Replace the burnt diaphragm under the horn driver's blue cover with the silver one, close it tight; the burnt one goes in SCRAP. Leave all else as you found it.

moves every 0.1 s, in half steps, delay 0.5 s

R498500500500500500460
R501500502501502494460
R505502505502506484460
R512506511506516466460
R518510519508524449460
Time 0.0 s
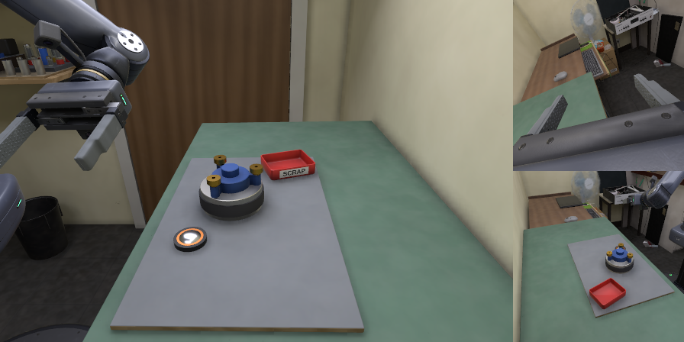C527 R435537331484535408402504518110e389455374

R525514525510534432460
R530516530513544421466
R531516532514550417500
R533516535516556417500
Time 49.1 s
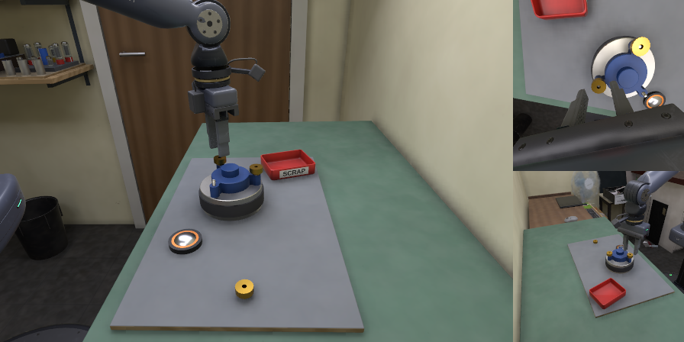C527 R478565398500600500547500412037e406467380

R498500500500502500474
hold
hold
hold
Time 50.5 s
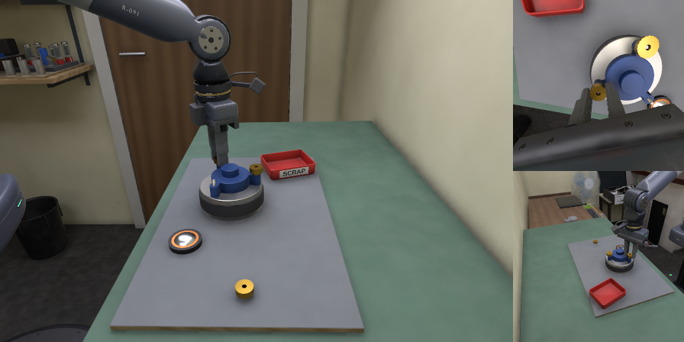C527 R478571398500600500546500411024e408468380

R499496498499394498500
R499496498499394498500
R499496498499396498500
R499496498499394498500
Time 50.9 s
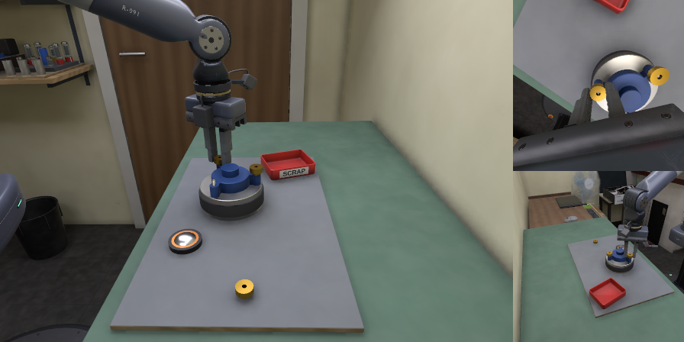C527 R478571398500600500589500454024e408468380

R499496498499394498500
R499496498499394498500
R499496498498394500500
R499496498498394500500
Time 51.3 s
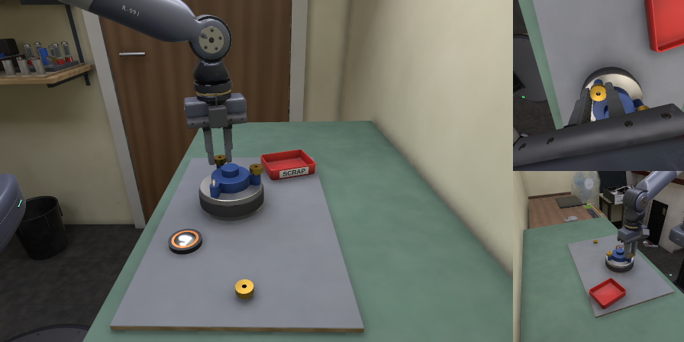C527 R478571398500600500591500541024e408468380

R499496498498394500500
R497496497498394500500
R497494497499396498500
R497494497499394498500
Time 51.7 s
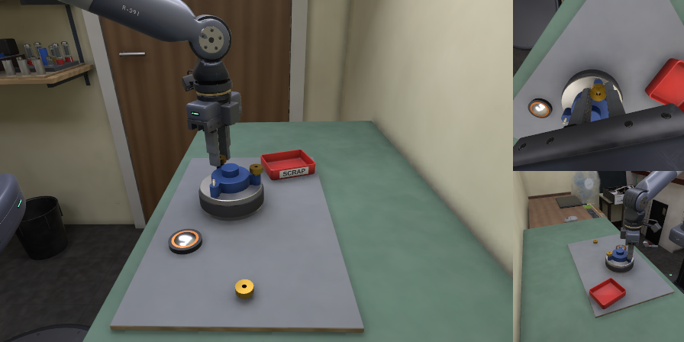C527 R478571398500600500543500590024e408468380

R497494497496392499500
R499494498496392499500
R499494498498396500500
R499494498499394498500
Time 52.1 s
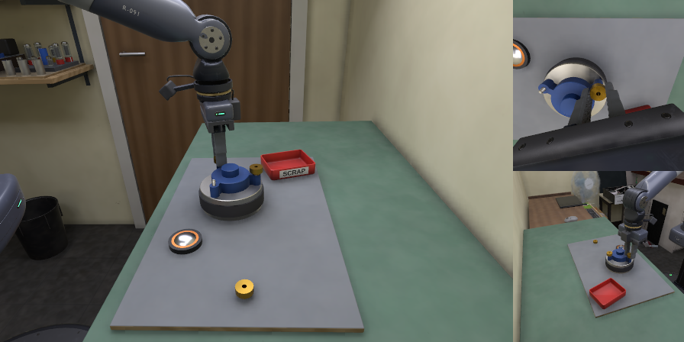C527 R478571398500600501456499590024e408468380

R499494496499396498500
R499494496499394498500
R499494496499394498500
R499494498499394498500
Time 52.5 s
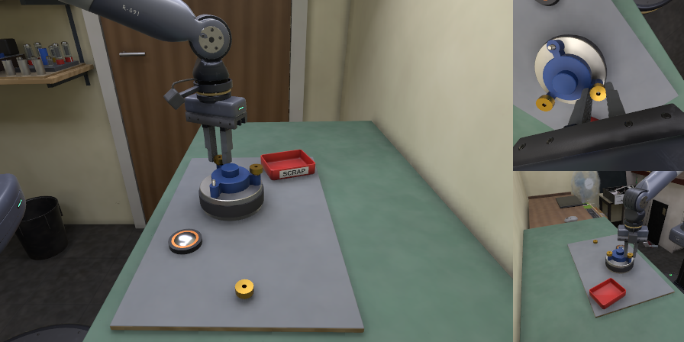C527 R478571398500600500408499540024e408468380

R499494498499394498500
R499494498499398498500
R499494498499404498500
R499494498499420498500
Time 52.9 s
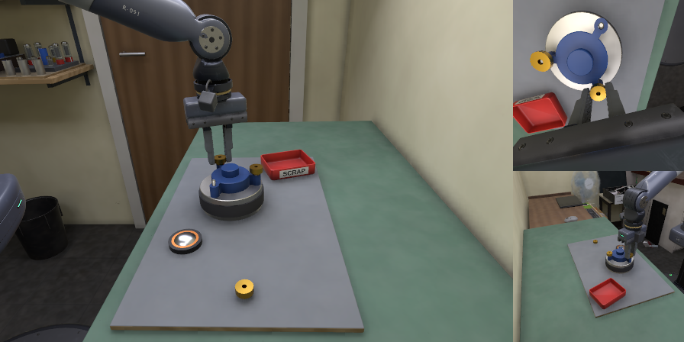C527 R478571398499600500408499462024e408468380

R499494498500454498500
hold
R499494498500496500500
hold
